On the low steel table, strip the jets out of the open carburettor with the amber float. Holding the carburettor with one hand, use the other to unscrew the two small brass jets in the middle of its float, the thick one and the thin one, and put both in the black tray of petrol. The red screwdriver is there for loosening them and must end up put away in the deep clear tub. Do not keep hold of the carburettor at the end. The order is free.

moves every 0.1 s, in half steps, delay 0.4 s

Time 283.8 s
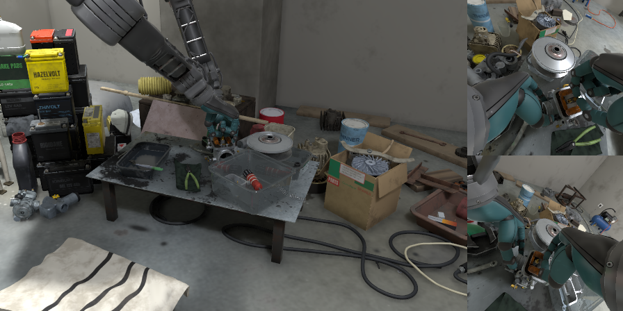C527 R495633534501600500596500528000t518537606i520553608m506544567r490541559e444533457 L492644548475566429412454489018t515477624i515432625m506456568r490459561e445525607

R496508504501438503500t501515492i503486491r500500499
R496508504502442501500
R499506502500464500500t500516491i503485490m500500499r500500499
hold
Rt501517490i504484489m500500499
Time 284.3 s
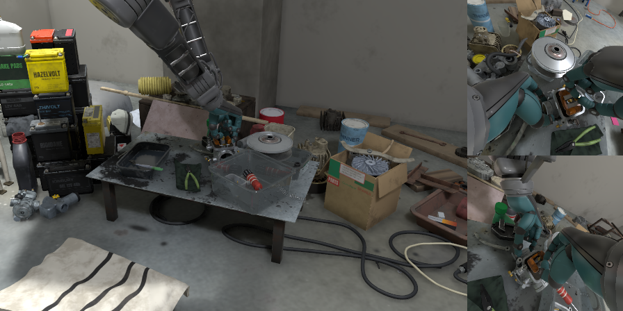C527 R495633534500600500566500575000t519537606i519553607m506545565r490543558e453523457 L492644548475566429412454489018t516477624i515432625m506456568r490459561e445525607

Rt501518489i504483488m500500499r500501499
hold
R497504501
R497500501
R499498502
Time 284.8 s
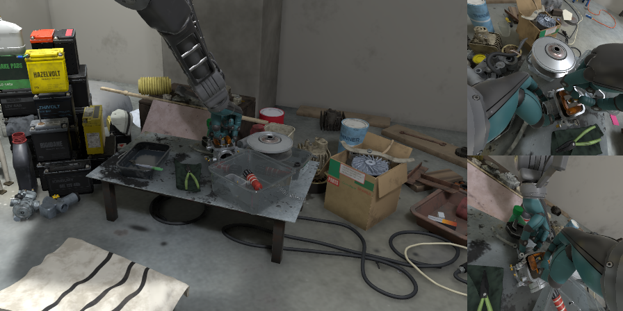C527 R496633534500600500554500584000t519537606i519553608m506545564r490543557e456518460 L492644548475566429412454489018t516477624i516432625m506456568r490459561e445525607

R500496500
hold
hold
hold
R503500499
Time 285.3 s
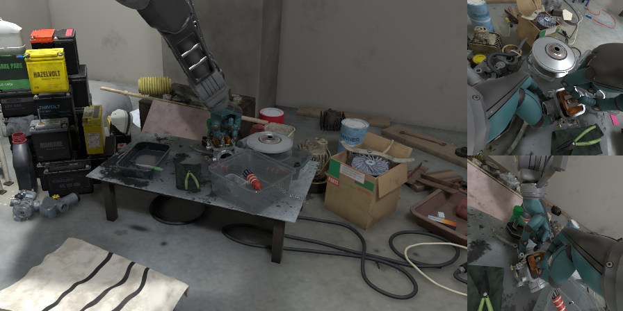C527 R495633534500600500554500584000t519537606i519553608m506545563r490543556e456518460 L492644548475566429412454489018t516477624i516432625m506456568r490459561e445525607

R502502501t500514491i503487490
Rt500505497i501495497
Rt500499500i500501500
Rt500497500i499503500
Rt500495500i499506500
R499502502t499495500i499509500m500500502r500498504
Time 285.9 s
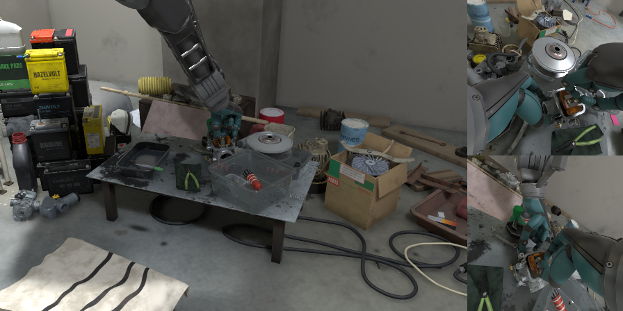C527 R496633534500600500554500584000t519537607i519553608m506545563r490543556e456518460 L492644548475566429412454489018t516477624i516432625m506456568r490459561e445525607

Rt499498500i499506500m500499507r500499505
Rm500498508r500499505
R497500501500506500500t499501500m500499507r500499505
R496502503500538500500m500500505r500499504e478532473
R496502503500572500500m500500502r500499504
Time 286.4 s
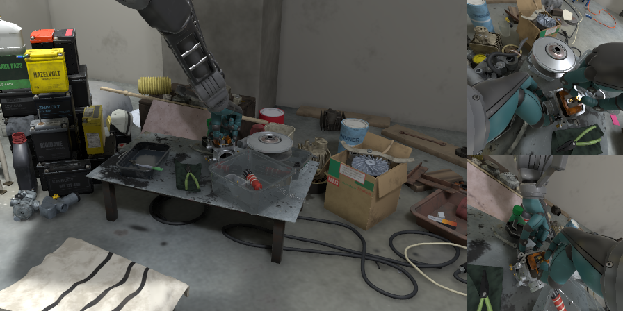C527 R496633534500600500554500584005t519532606i518560608m506545564r490542558e456518460 L492644548475566429412454489018t516477624i516432625m506456568r490459561e445525607

R496500500500594500500m500501502r500499502e444572479
R496498498501606498500e446564509
R497498501501610498500
R498498504501610498500e461546565
R496498503499610497500
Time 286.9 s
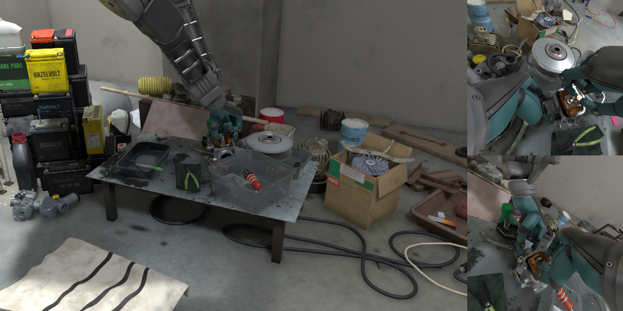C527 R495634534499600499580501560004t518533606i518561608m506543573r490541565e448528455 L492644548475566429412454489018t516477624i516432625m506456568r490459561e445525607

R496498503499608497500
R494500504500578500500
R496500504500536500500
hold
hold
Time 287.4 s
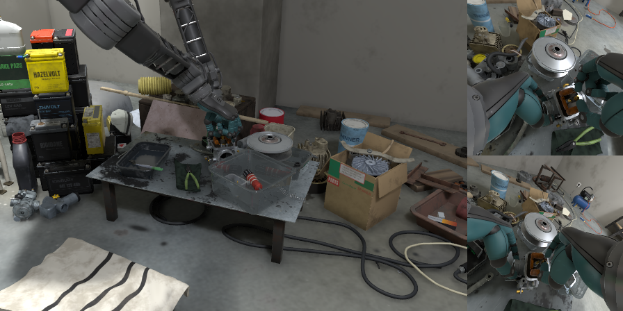C527 R494633534500600500594500466005t518533606i518561608m506544574r490540566e438540472 L492644548475566429412454489018t516477624i516432625m506456568r490459561e445525607

R504502496495474502500e516490481 Lt501495500i500503500
R503502499496448503500
R501500498496460503500
hold
Lt499496499i500501500
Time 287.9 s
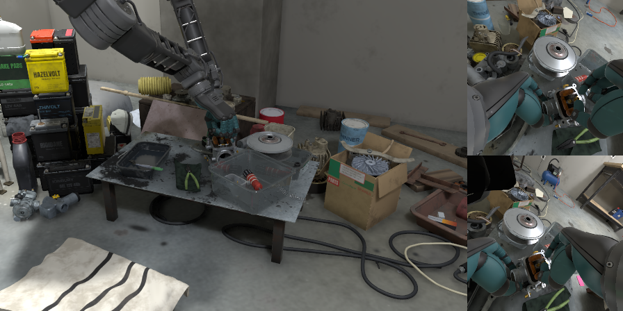C527 R494633534501600502584500446005t518533606i518561608m506544574r490540566e437540474 L492644548473565429413453489017t515476624i515432625m506456568r490459561e446524606

Lt499497499m500500501r500500501
R499500502 Lt498498500i500501500m500500502
Lt498499500i500501500r500501502
Lm500500502
R498502499 Lt499498499i500500499m500500502r500501502
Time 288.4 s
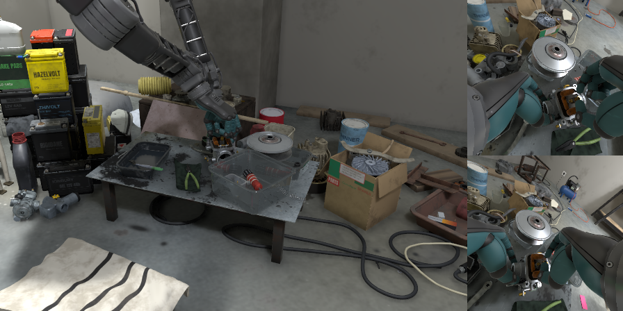C527 R494633534500600500594499467005t518533606i518561608m506544574r490540566e439539470 L492644548475566429412454489018t516476625i515431625m506456568r490459561e445525607

R496502498t500504500i501494500
Lm500500502
Rt500504500i501494499 Lt500498500i500503500
Ri500499499 Lt500496500i500505500m500500499r500500499
Lm500500498r500499498
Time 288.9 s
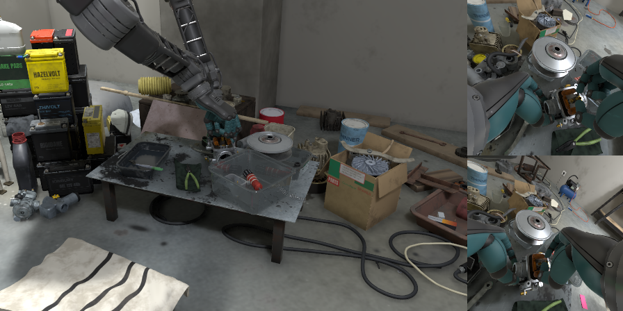C527 R494633534500600500594500466005t518533606i518561608m506544574r490540566e439539469 L492644548475566429412454489018t516476625i515430625m506456571r490460564e445525607

Rt500501500 Lm500500497
Rt500502500 Li500503499
Rt500503500 Lt500497499
Rt500504500 Li500502499
Rt500504500 Lt500498499i500501500m500500501r500500501
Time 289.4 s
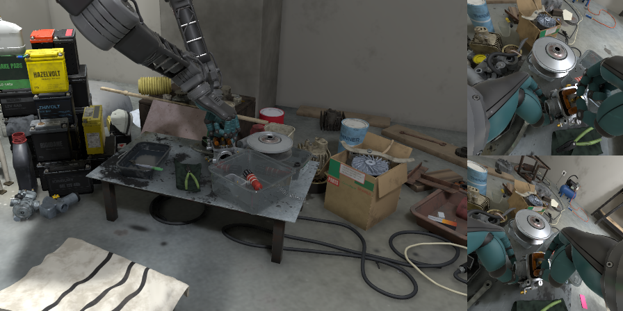C527 R494633533500600500594500466000t518538606i518557608m506544574r490540566e439539469 L492644548475566429412454489017t516476625i515431625m506456570r490459562e445525607

Rt501502498i501496498m500500499 Lm500500502
R498504499t501507494i502490494m500500497r500500497 Lt500496500i501504500
R497506501t502513490i503485490 Li501505499m500500499r500500499
R495506502t502515490i503484490m500500497r500500497 Lt500496499
Rt502516489i503483489m500500497r500500497 Li500503499
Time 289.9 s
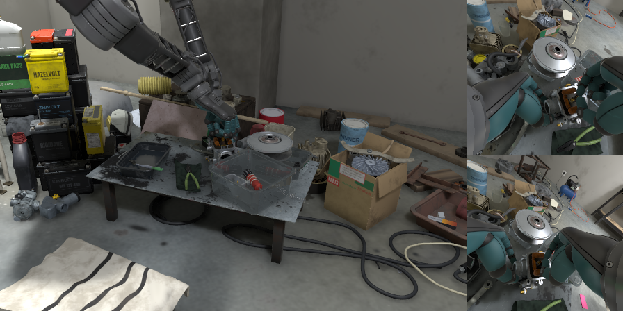C527 R494633533500600500594500466000t518541607i518558608m506544574r490540566e439539469 L492644548475566429412454489018t516476624i515430625m506456570r490459563e445525607

Rm500500497 Lt500497499i500502500
Rm500500497r500500497 Lm500500501
Rm500500497r500501497 Lt500496500i500504500
R495506502501494503500 Lm500499500
R496506503501468503500m500500497r500501498 Li500503499m500500499
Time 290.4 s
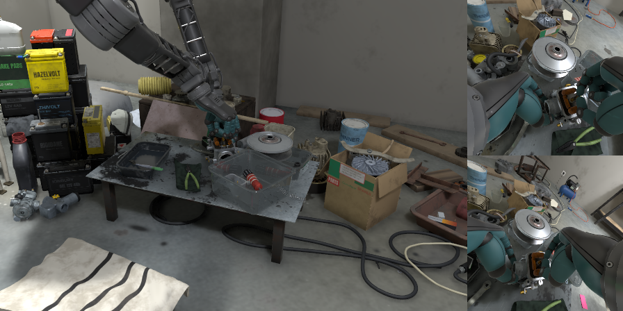C527 R494634533501600499594499466000t518541606i519557607m507544569r490540561e439539469 L492644548475566429412454489018t516476624i515431625m506456569r490459562e445525607

R496506503500438500500 Lt500497499
R497506501500424500500m500500497r500501498e523476444 Lt500498499i500502499m500500501r500500501
R499506502500422500500
R498506504499422502500 Lm500500502
R497508505499422502500e529464472 Lt500496500i501504500
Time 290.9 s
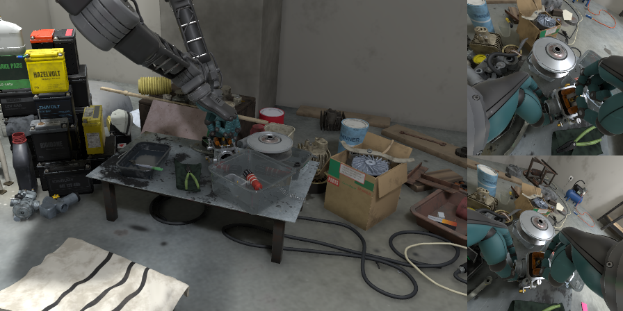C527 R494634533500600500599500488000t518541606i520557607m507544565r490541558e440538464 L492644548475566429412454489017t516476625i515431625m507456569r490459562e445525607

R497506505502422501500e538456487 Lt500495500m500500499r500500499
R498506504502420501500 Lt500495499
R501506503499422502500
R502502501499428502500t503515491i502487492m500501499r500501500 Lt499497499i500503499
R504500500500454500500 Lt499498500
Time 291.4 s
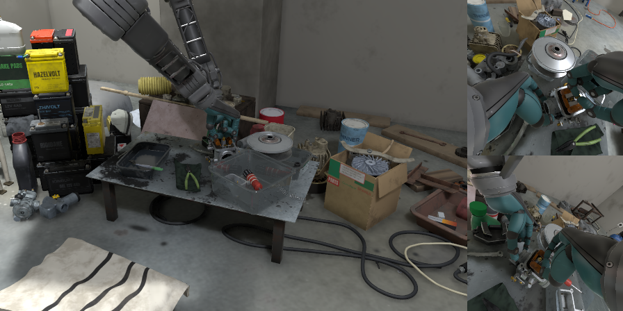C527 R494634534500600500584500555000t517542604i520553605m507544563r490542556e448529454 L492644548475566429412454489017t516476625i515431625m507457571r490459563e445525607

Li500502500m500500501r500500501
Ri503486491 Lt499498500m500500502
Li500501500r500501502
Rr500500499
Rt503510494i502491495m500501498r500501498 Lt499499499m500500501
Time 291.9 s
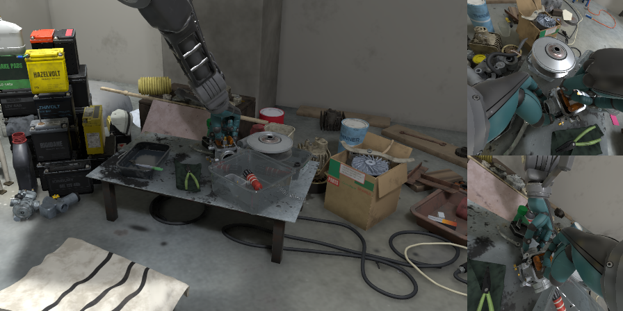C527 R495634534501600500548500588000t517543605i520553606m507545562r490543556e456517462 L492644548475566429412454489018t516476625i515431625m507456569r490459562e445525607

R502500501500500500500t502506496i501495497m500501497 Lr500500501
Rt501501499i501500500r500501498 Lm500500501
Rt501499500i500502501m500500501r499500500 Lt499498500
R502500501t501499500m500499504r500499503
Rt500499500m500498506r500498504
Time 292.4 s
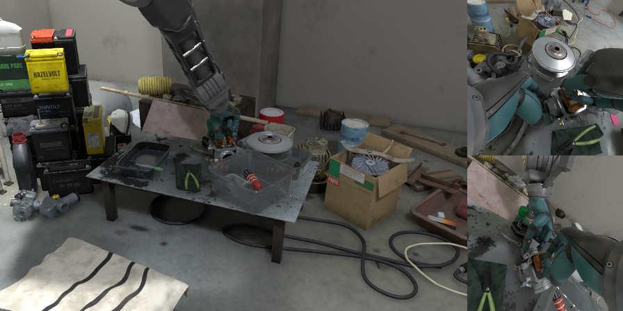C527 R494634534500600500548500588000t517543605i519553606m507546561r490544554e456517462 L492644548475566429412454489018t516477624i515430626m507457572r490460564e445525607

Rt500502499i500499500m500498505r501498505
R502498501t501509495i502493496m500499504r500499503
R503494499t502515490i503487491m500500501r500500501 Lm500500501
R504492500t502515490i502487491m500501498r500501498
R504494500t501510494i500491495m500500497
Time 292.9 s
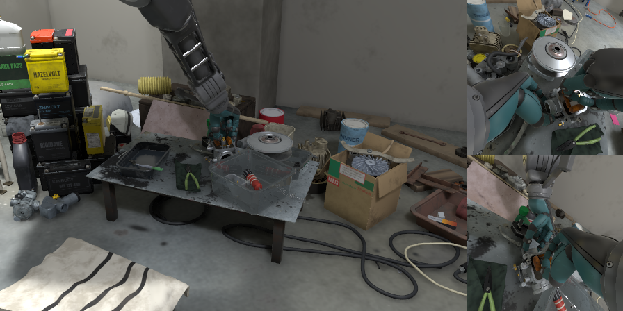C527 R494634534500600500548500588000t518541605i519554607m507544565r490542558e456517462 L492644548475566429412454489018t516477625i515430626m507457572r490460564e445525607

R502496501t501506497i501495497m500500497r500501497
Rt501501499i501499499m500500497
Rt501499500i500501500m500501498r500501498
Rm500500501r500500501
Rm500500503r500499503
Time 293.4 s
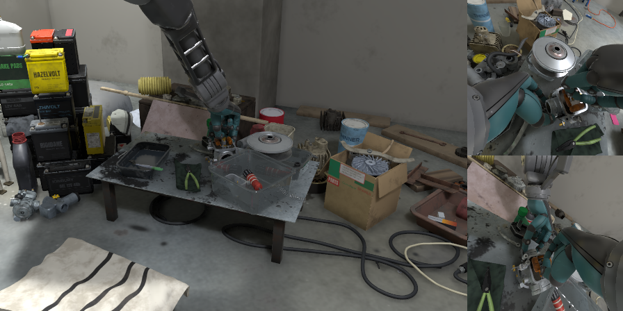C527 R495633534500600500548500588000t517542605i519553607m507544564r490543557e457516461 L492644548475566429412454489018t517476625i515430626m507457573r490460564e445525607

Rt501505498i501496498m500499505r500498504
R500500500t502511494i503490494m500500503 L500500500t499499500
R500498500t502516490i503486491m500501500r500500499 Li500501500
R500492500t502512493i503489493m500500498r500501497 Lt500501500i500499500
R500490500t501508494i502493495r500500499 Lt500503500i500497500
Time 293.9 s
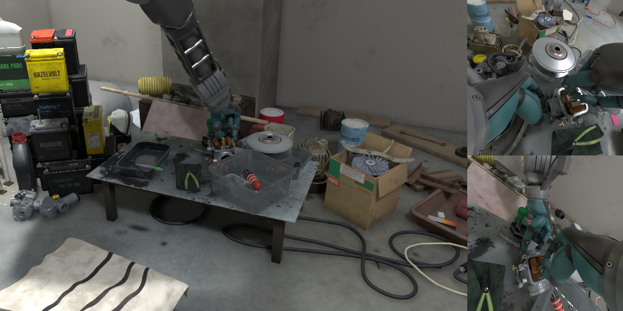C527 R495633534500600500548500588000t518541605i519554607m507544565r490542558e457516461 L492644548475566429412454489017t516476625i515430626m507457573r490460564e445525607

R500490500t501499498i501501499m500498503r500499504 Lt500505500i500495500
R500494500t500490502i499508502m500500506r500500507 Lt500505500
R500496500t499488503i496511503m499501507r500500507 Li500497500
Rt499491502i497508502m500500506r500499505 Li500499500m500500501r500500501
Rm500500504 Lt499500500
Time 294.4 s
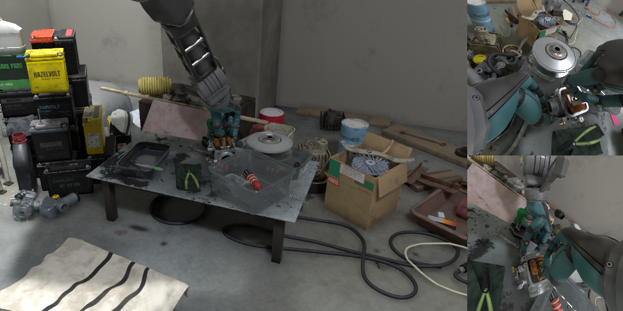C527 R495631534500600500548500588000t518543604i522553605m507544565r490542558e458514460 L492644548475566429412454489021t516478625i515428626m507457573r490460564e445525607

Rm500500502 Lr500500501
hold
Rt500501500
hold
hold
L501498498
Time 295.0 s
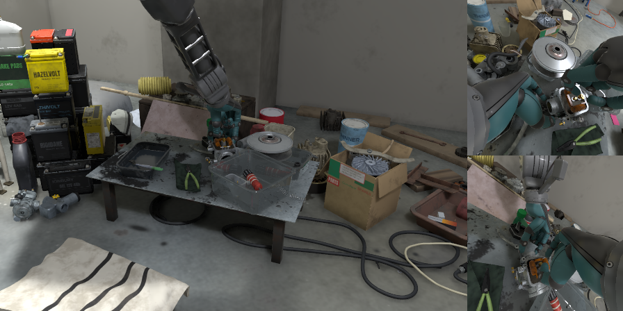C527 R495630534500600500548500588006t517532606i518563608m506544574r490540566e458514460 L492644548475566429412454489025t515481625i515425626m507457574r490460566e445525607

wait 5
Re494510490
hold
Re490516484
Re487520482
Re485524481
R502500501e482524482
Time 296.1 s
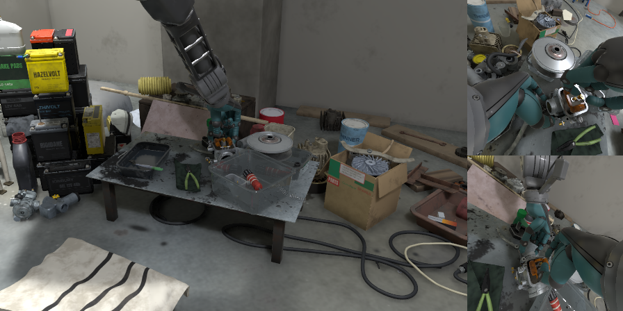C527 R495631534500600500548500588006t517533606i518563608m506544574r490540566e457515459 L492644548475566429412454489025t515481625i515425626m507457574r490460566e445524607

Re478530480
Re475534479
Re470538479
R500500500e467540481
Re462542486
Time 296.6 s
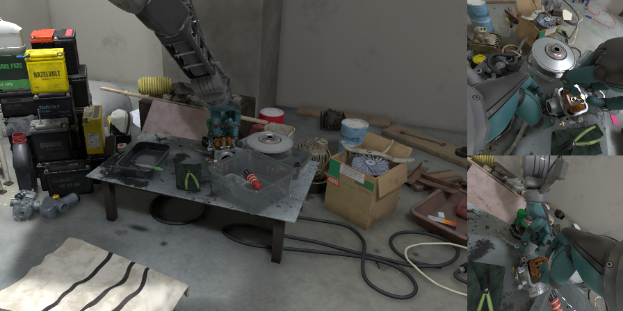C527 R495630534500600500548500588006t517533606i518563608m506544574r490540566e453521454 L492644548475566429412454489025t515481625i515425626m507457574r490460566e445525607

Re459542489
Re458542495
Re463534497
hold
hold
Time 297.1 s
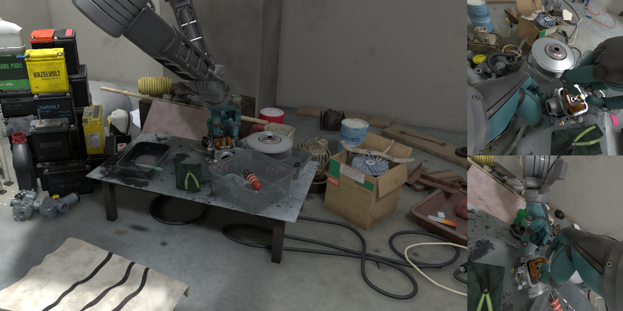C527 R495630534500600500548500588006t517533606i518563608m506544574r490540566e444532450 L492644548475566429412454489025t515481625i515425626m507457574r490460566e445525607

hold
hold
R500500500
L501502498
L503502495
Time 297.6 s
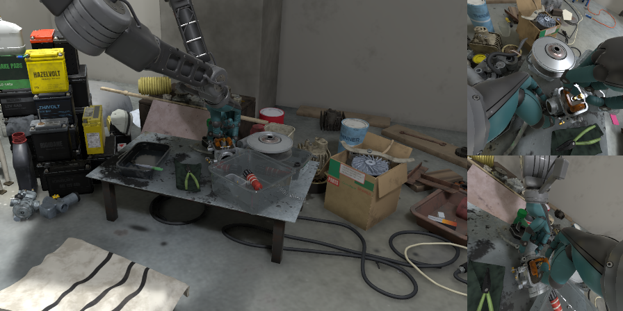C527 R495631534500600500548500588006t517533606i518563608m506544574r490540566e439536450 L492644548475566429412454489025t515481625i515425626m507457574r490460566e445525607

L504500488
L504500487
L504500487e496506494
L504500487e496506496
hold
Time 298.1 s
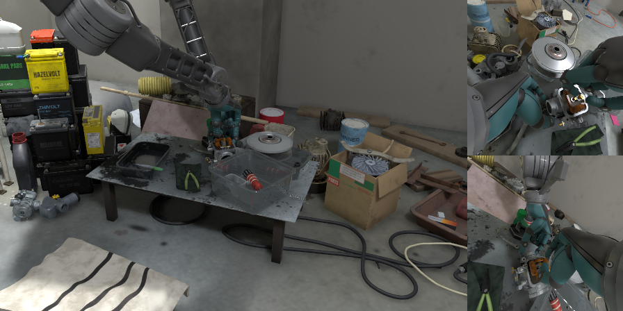C527 R495631534500600500548500588006t517533606i518563608m506544574r490540566e439536450 L492644547475566429412454489025t515481625i515425626m507457574r490460566e446525606

hold
hold
Lt500494500i500506500
hold
Li500506500
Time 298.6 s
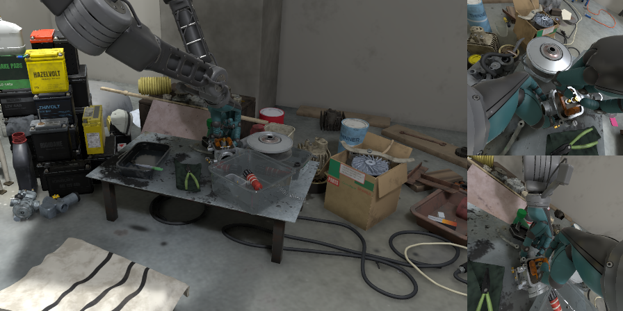C527 R495631534500600500548500588006t517533606i518563608m506544574r490540566e439536450 L493644544475566430412454489025t515481625i515425626m507457574r490460566e445526604

Lt500500499i500506500
Li500506500
L501500498t500497499i500503499
Lt501491499i501506498m499500499r500500499
Lt501487498i501507497m500500497r500500497
Lt501488498i501508498
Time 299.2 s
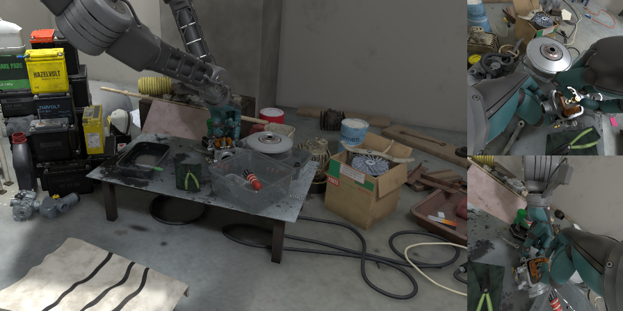C527 R495631534500600500548500588006t517533606i518563608m506544574r490540566e439536450 L493644544475566429412454489019t515478624i515432626m507457574r490460566e445526604

Lt501490498m500500497r500500497
Lm500500497r500500497
Lm500500497
Lm500500497r500500497
hold
